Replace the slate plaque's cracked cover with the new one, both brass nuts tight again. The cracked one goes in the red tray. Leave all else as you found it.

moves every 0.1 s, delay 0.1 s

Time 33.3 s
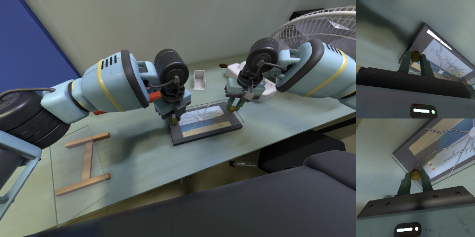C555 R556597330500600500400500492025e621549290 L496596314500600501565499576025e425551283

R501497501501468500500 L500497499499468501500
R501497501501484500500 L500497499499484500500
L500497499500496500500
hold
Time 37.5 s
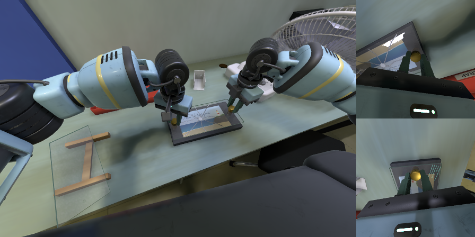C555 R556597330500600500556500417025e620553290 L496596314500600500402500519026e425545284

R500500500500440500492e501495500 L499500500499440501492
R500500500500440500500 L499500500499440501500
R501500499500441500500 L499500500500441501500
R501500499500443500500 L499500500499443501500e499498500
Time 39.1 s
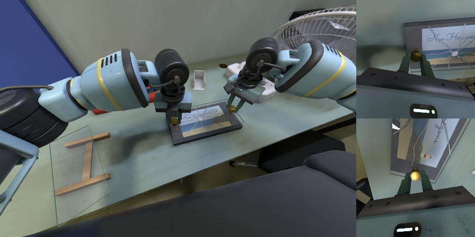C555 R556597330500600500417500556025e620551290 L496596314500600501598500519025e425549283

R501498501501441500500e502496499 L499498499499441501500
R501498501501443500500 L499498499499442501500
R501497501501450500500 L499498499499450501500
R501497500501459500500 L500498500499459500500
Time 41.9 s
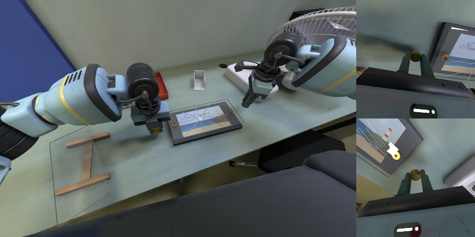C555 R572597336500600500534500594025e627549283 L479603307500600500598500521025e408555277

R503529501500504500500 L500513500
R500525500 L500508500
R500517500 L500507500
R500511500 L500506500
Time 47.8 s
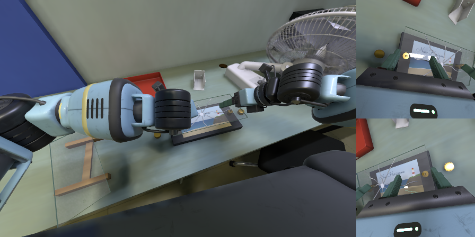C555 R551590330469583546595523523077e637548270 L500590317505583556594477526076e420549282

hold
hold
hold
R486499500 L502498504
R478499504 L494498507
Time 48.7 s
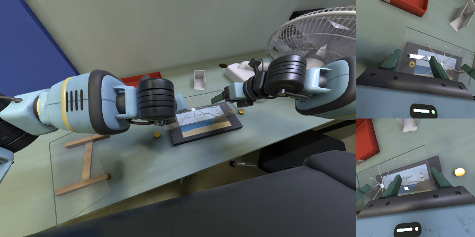C555 R541589335468583546594523523077e629552280 L490589321505583556594477526076e411549279

R447499520499497503500 L464498522501500497500
R447499519 L464497522
R447499519 L464498522
R447499519500497503500 L464498522501501497500
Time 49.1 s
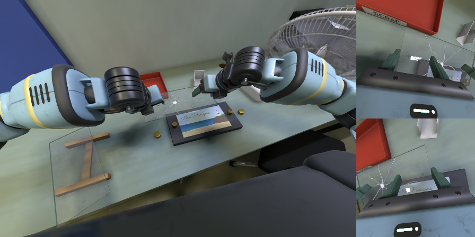C555 R520589346468583545594523525077e607556298 L470589332504583556593477528076e394549270

R447498519 L465498522e480498485
R447498519 L465498522e481497485
R448498519499498503500 L465498522502500497500e483498486
R447499519499497503500 L465498522
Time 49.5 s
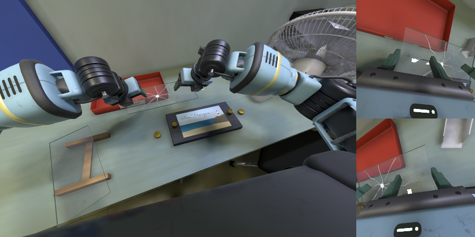C555 R504589354467583545594523526077e593557305 L454589340504583555593477529076e387548265

R447498518 L465498522
R447498518 L465497522501501498500
R447498518500497503500 L465498522
R448499518 L465498522502500498500
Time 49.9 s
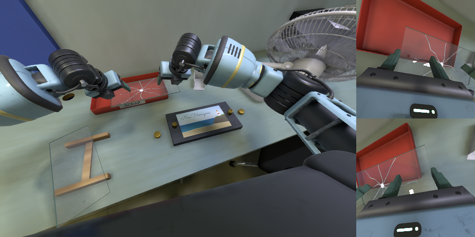C555 R483589365466583544593523528077e568555310 L433589350503583555592477531076e381547259

R449499517 L466498522
R453498516500498503500 L470498520
R463497511 L480498515
R474498505 L491498510501501498500e501497501
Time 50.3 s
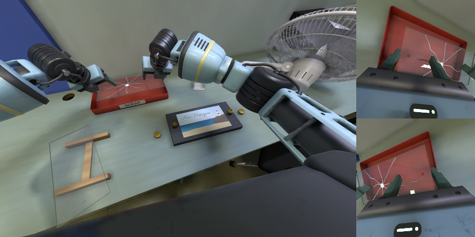C555 R468589374465583543593524529077e552553310 L418589357502583556592476531076e380548258

R483498500 L500497506
R488498497 L505497504
hold
R491498496
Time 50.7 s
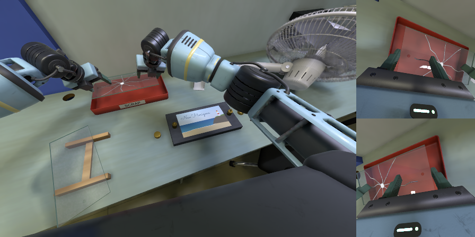C555 R462590376465583543593524529077e544552309 L412589360502583556592477532076e380547258

hold
hold
hold
R492503499 L509502506
R493508502 L509507510501503497500
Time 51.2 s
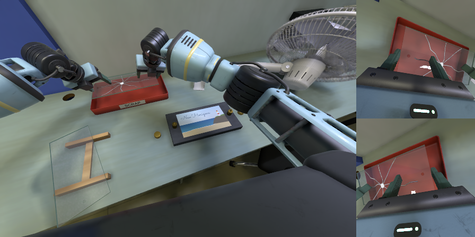C555 R462590377465583544593524529077e544552309 L412590360502583556592477532076e380547259

R493515501499500502500 L510514509
R493519499 L509519506
R492521497 L509521503
R492521496 L509521502
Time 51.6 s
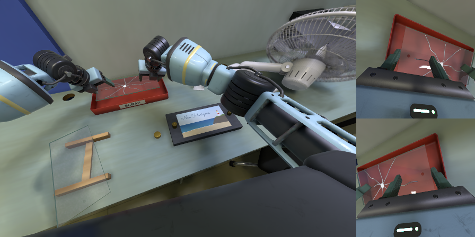C555 R463597378466583544593524528076e543554308 L413597362503583556592476531076e382550260

R492517496 L509517502
R492514496 L509513502
R491509496 L508508502
R492506496 L508505501
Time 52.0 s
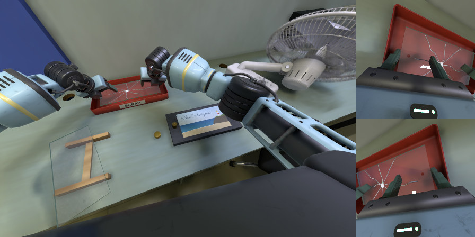C555 R463604379466583544593524528076e542558307 L413604363503583556592476531076e383554260

R494502496 L507502501
R496500497 L506499501
R497499498 L504498500
R498499498 L502499500501501499500
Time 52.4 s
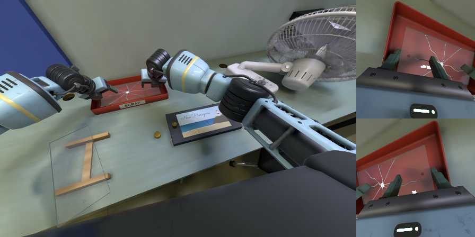C555 R463605378465583543593524529076e542559307 L412605362504583556592475530075e382555259

R499500499500499500500 L501499500500501501500
R501501500501500498500 L500499500500501502500
R502501500502500495500 L499500499499501505500
R502501500502500493500 L498502499498500507500
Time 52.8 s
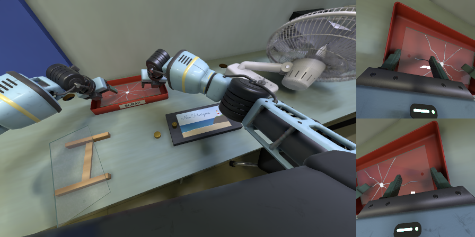C555 R463606378467583544593522529075e542559307 L412605362502583556593478530074e382555259

R501500500502500495500 L499501500498500505500
hold
hold
hold
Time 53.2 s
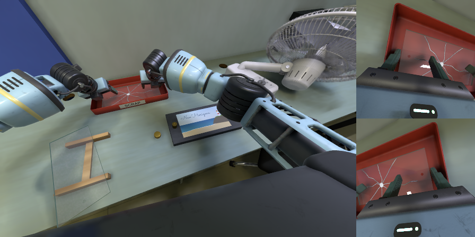C555 R463606378471584546594516530075e540558306 L412606362497584554594484530074e384554261

R500493500 L500494499
R500484500 L500488499
R501471497 L500479498
R503464491 L501474496
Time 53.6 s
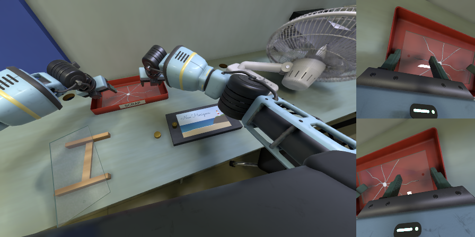C555 R463601378471584546594516530075e541556307 L412602362497584554594484530074e383553261

R506469478499503501500 L502474490500502500500e491486493
R509482464499506501500 L504477483500503499500e487487488
R512492456499507501500 L505483474500505498500
R512497453499507502500e528502504 L507488468500507498500
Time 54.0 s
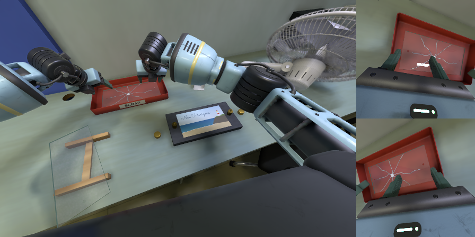C555 R466590367473584547595517525075e549553310 L413592356500584554595483527074e380548258

R512500452499507502500e524504502 L507494463499508498500
R513500452500507501500 L507497462499508498500
R512500451499507501500 L508498461500508498500
R512500451499507501500 L508498462500508498500
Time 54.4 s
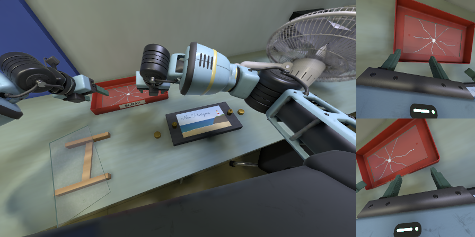C555 R473589344476583550597520513075e561555311 L416589338509584553597480515074e369547244

R512499451499507502500 L508498462500508498500
R513500452499507502500 L508499461500508498500
R512500452499508501500e499504499 L508499462500508498500e486495471
R511499452500508501500e495490502 L507498464500508498500
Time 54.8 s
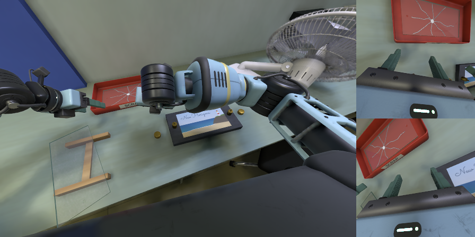C555 R478588323479583552597523503075e563558310 L420588322518583552597477503074e363546231

R511499452500507502500e494476504 L507498466500507498500
R510499455500506502500e491469504 L506498469500506498500
R508500465499505501500e490472503 L505499476500505498500
R506500477499503500500e491478501 L503500484500503499500
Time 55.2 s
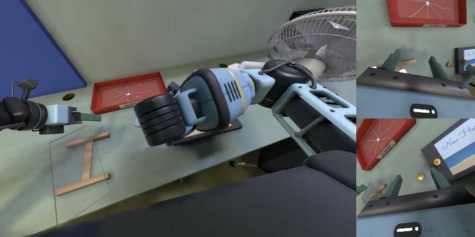C555 R483587305481582554596526494075e560547312 L422587308525582551597475494074e360545220

R503501489e495487500 L502500492500502499500
hold
hold
hold
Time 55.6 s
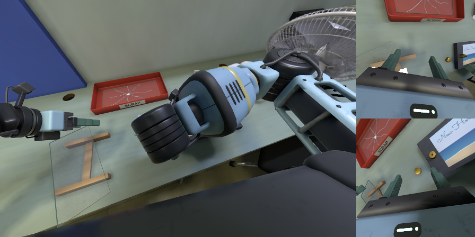C555 R484588302482582554596526493075e559544312 L423587306526582551596474492074e359545218

hold
B500501499
B498503497
B497506494
B496509492
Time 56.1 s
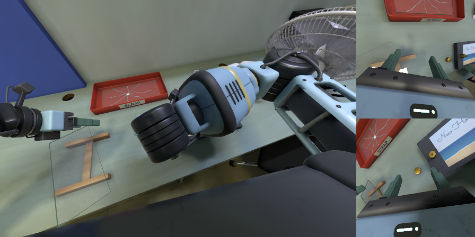C555 R484588302482583553596526493075e559544312 L423587306526582550596474492074e360544218

B495512490
R500500500500501500500 B493514487
B492517484
B492519482
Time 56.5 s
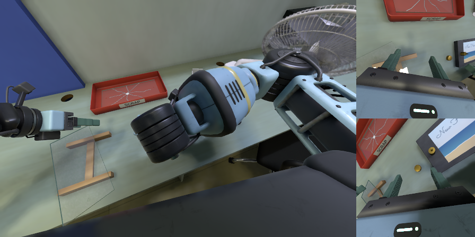C555 R484588302482583554596526492075e559544312 L423587306526582550596474492074e359545218

B491522480
B489524479
B488526477
B488528474
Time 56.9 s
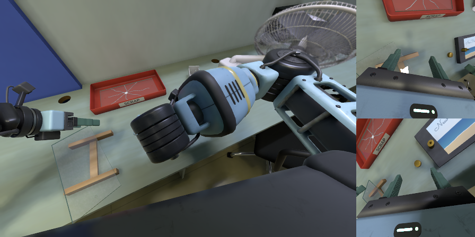C555 R484588302482583554596526492075e559544313 L423587306526582550596474492074e360544218

B487530472
B486531471
B486533470
B485535468
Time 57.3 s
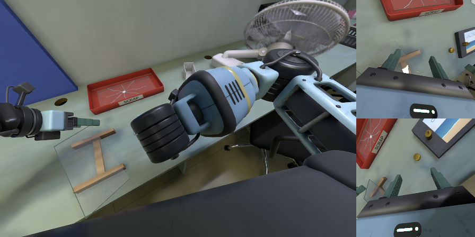C555 R484588302482582554596526492075e559544312 L423587306526582550596474492074e359545218

R499500500 B484536467
B484537466
B484538465
B483539465
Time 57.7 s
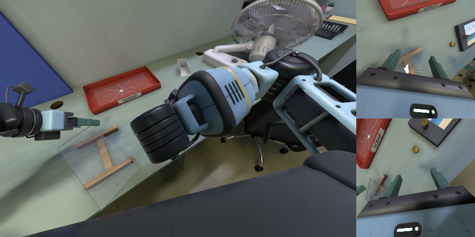C555 R484588302482582554596526492075e559544314 L423587306526582550596474492074e361545218

B483540464
B483541463
B483541462
B482541462
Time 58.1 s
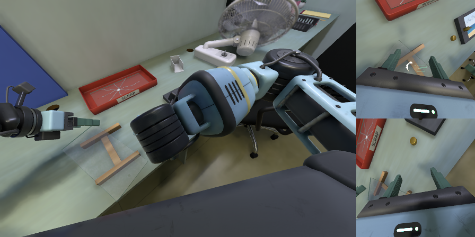C555 R484588302482583554596526492075e559544312 L423587306526582550596474492074e359545218

B482540463
L500500500 B482540464
B483540464
B484540464
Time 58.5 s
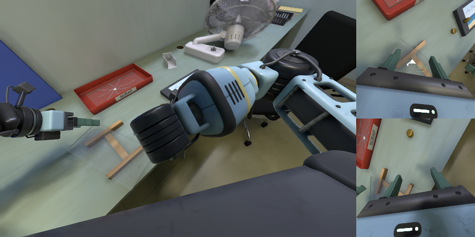C555 R484588302482582554596526492075e559544312 L423587306526582550596474492074e359545218

B484539465
B484537466
B484536466
B484535467
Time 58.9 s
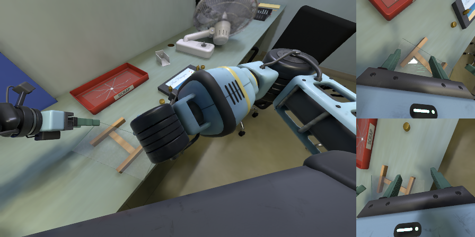C555 R484588302482583554596526492075e559544312 L423587306526582550596474492074e359545218

B485534469
B486532471
B487531472
B487529473
